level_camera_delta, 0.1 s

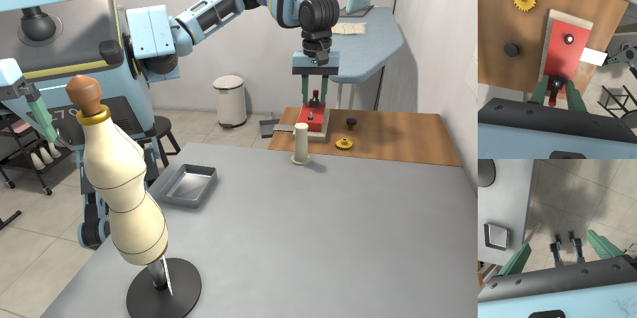R -395 218 425, 0 100 0, -97 0 -23, 110. L 169 343 761, 0 100 0, -96 -1 29, 34. Base. Camera 410, -5 56 83, 100 10 0

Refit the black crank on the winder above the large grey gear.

L500500500500500500505 B500500500
